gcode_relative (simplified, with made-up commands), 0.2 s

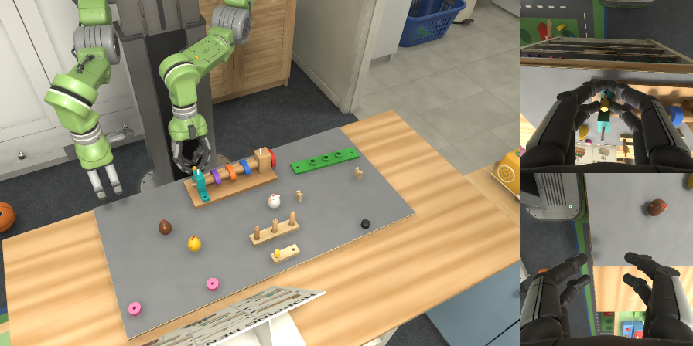R 424 -297 130, 0 0 -100, 100 2 0, 53, tips 18 -34 147, 18 34 147, -18 34 146, -18 -34 146. L 398 -81 69, 22 -5 -97, -1 100 -6, 0, tips 18 8 146, 18 -5 146, -18 -15 146, -18 11 147. Base. Camera 1131 -249 869, -59 30 -75, 43 90 2

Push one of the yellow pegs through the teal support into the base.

T1 G91 G1 X0.0 Y0.0 Z0.0 A0.0 B0.0 C0.0 S53.1
T2 G91 G1 X-0.1 Y-0.1 Z-1.0 A0.3 B0.0 C0.1 S0.0
